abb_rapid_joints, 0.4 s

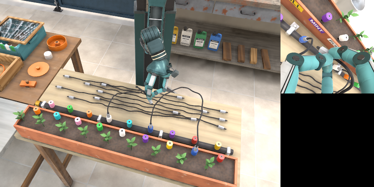R joints 8 10 133 30 -109 85, 508 -36 223, 63 -27 -72, -8 -95 29, 0, tips 0 2 143, 10 6 151, -10 6 151. Torso joints 715. Base. Camera 1106 -78 982, -63 0 -78, 0 100 0
MoveAbsJ [8.2,10.4,133.4,30.1,-108.7,84.8], vmax, fine, tool0;
g_MoveTo 0.0;
Set_thumb [0.0,1.9,142.9];
Set_index [9.9,5.7,151.0];
Set_middle [-10.1,5.8,150.8];
Set_torso [715.3];
Set_base [0.0,0.0,0.0];

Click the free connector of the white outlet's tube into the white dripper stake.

MoveAbsJ [4.9,28.5,104.3,4.9,-111.3,77.6], vmax, fine, tool0;
g_MoveTo 50.0;
Set_thumb [0.0,22.8,124.8];
Set_index [-34.1,-19.3,98.0];
Set_middle [32.9,-19.2,98.8];
